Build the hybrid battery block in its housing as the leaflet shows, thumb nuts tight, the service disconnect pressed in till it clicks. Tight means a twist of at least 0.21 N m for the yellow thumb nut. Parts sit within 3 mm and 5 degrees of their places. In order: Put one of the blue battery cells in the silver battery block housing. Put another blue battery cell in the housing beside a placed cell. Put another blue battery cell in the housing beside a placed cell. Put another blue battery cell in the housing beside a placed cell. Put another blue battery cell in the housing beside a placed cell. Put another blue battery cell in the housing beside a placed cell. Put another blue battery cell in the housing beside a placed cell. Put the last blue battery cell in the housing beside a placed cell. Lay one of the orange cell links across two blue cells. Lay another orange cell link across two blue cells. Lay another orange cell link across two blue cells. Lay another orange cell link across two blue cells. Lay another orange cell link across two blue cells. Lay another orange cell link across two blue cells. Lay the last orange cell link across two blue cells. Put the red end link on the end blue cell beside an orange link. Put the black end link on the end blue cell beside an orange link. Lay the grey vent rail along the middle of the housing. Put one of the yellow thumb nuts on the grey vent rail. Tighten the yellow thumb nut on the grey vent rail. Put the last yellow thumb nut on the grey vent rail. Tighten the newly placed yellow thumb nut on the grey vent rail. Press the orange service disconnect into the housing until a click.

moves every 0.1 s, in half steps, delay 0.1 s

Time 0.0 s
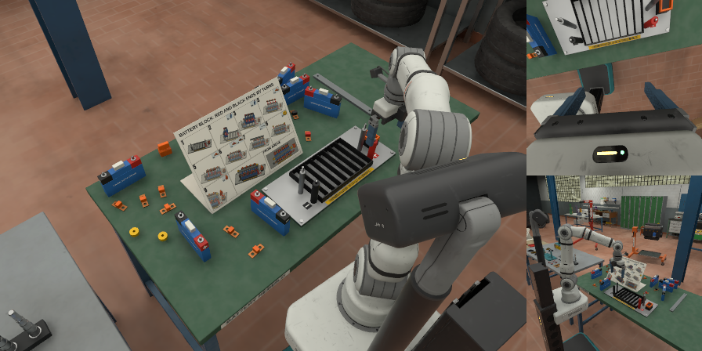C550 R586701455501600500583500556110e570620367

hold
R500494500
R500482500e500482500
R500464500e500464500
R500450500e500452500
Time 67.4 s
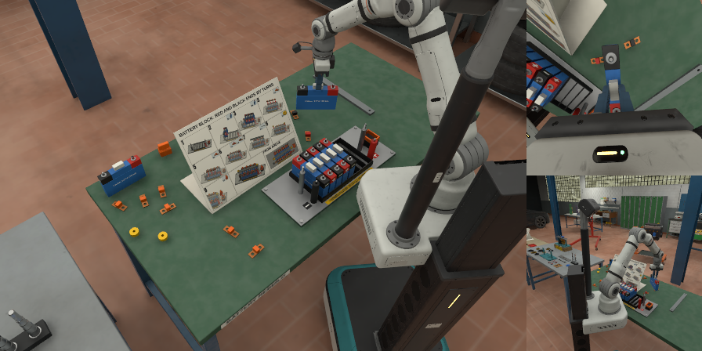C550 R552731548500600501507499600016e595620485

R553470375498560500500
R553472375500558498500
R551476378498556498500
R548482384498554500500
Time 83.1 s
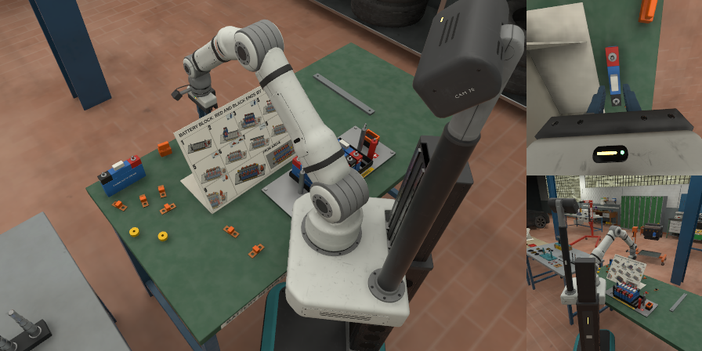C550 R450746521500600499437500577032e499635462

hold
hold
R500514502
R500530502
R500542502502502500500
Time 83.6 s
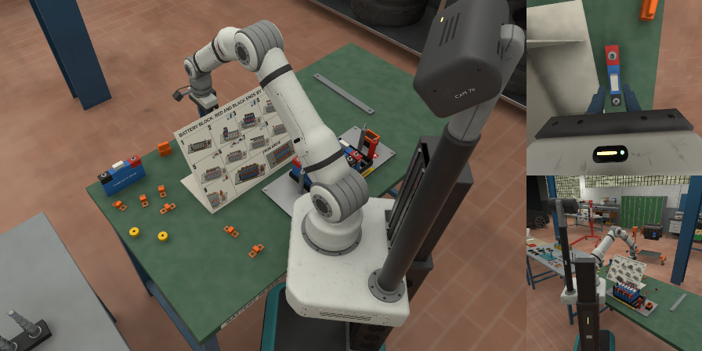C550 R450748521500600500437500577032e498636462

R500542500
R502534498
R500520500
R500508502
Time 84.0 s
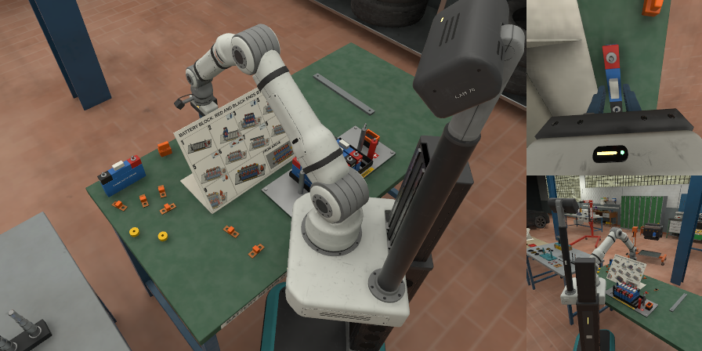C550 R450756521500600500437500578032e496639465

hold
hold
R500500500500500500476
hold
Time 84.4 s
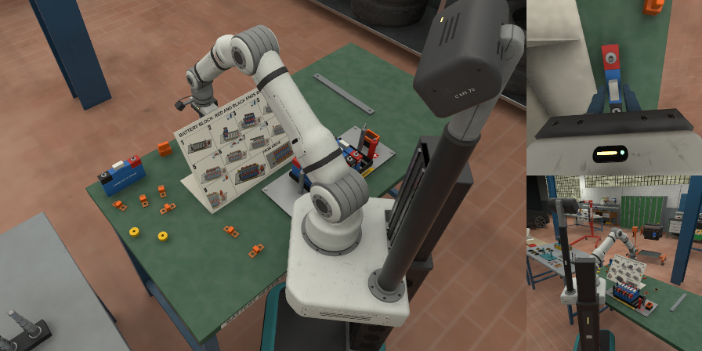C550 R450757522500600501437500578032e496640465

hold
hold
hold
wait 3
R500484500
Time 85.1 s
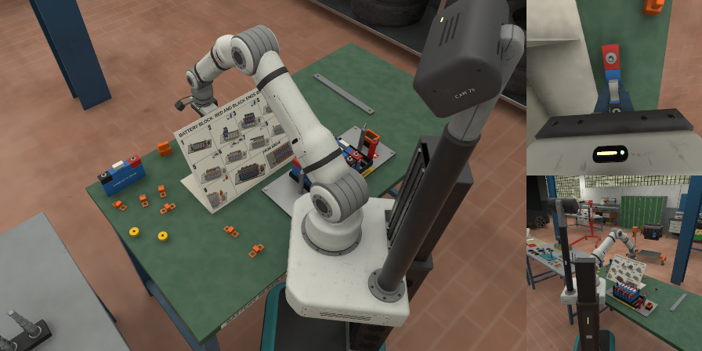C550 R450757522500600501437500578016e496640465

R502468502
R513440512500504500500
R529416525500510500500
R556412548500520502500
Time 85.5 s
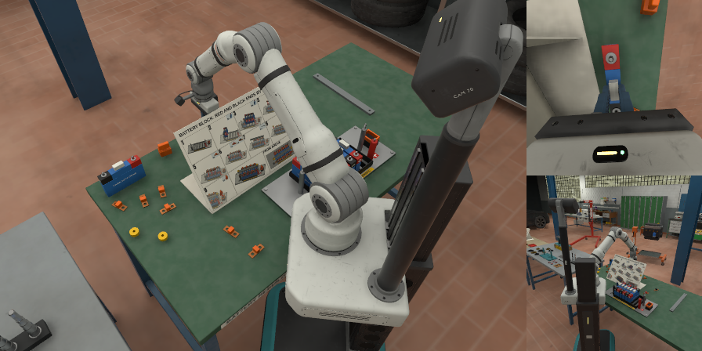C550 R452750523501600500439500579016e498638464

R580422565500528502500
R598438582500536500500
R606446589500538500500
R610456590500540500500
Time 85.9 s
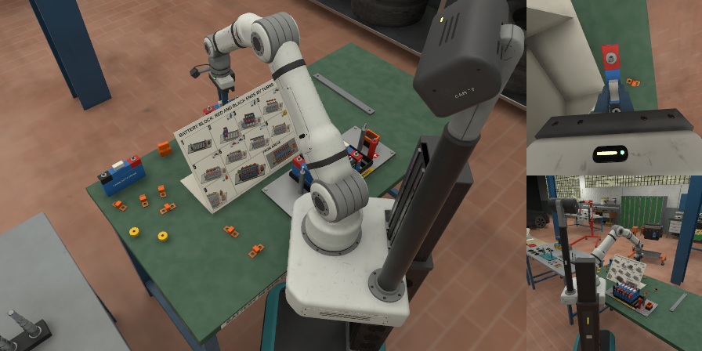C550 R468736537500600500456500590016e508632466

R614460589500540500500
R619466584502540500500
R627470573502540500500
R636474546502540500500
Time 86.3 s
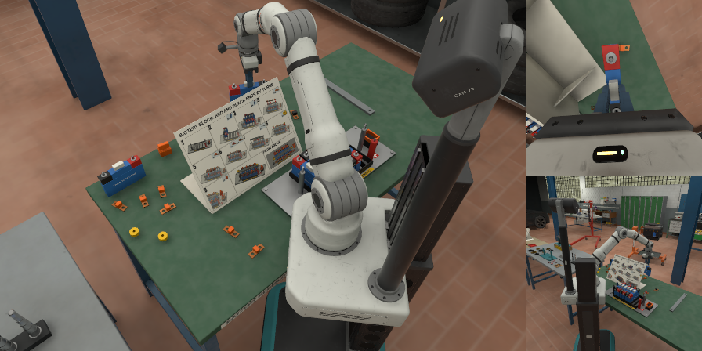C550 R492729554500600500483500599016e520634473

R641474521500540500500
R642476486500540500500
R637476460500542500500
R629476429500542500500
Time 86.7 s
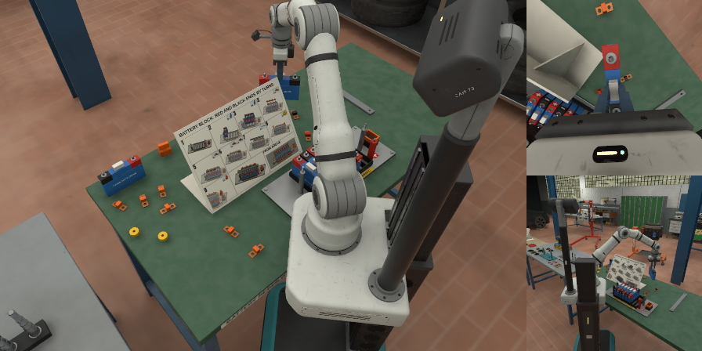C550 R523725555500600501515500599016e536627471

R619476411500540500500
R610478396498540498500
R605478393498540498500
R603478394500540500500
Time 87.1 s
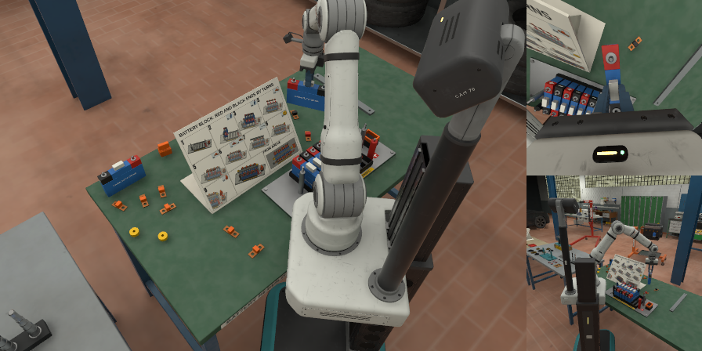C550 R544722539500600500539500592016e545618460

R605478393500542500500
R605486391498542500500
R602502396498540500500
R586536409500534500500
